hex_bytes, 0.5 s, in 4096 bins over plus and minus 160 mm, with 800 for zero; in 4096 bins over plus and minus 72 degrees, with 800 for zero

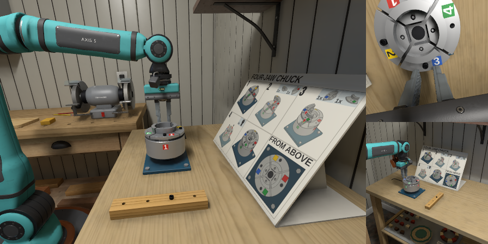R -72 162 601, 0 100 0, -99 0 -11, 22. Camera 1134, -1 28 96, 100 4 0

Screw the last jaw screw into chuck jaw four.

80E8007BE800800800CC9
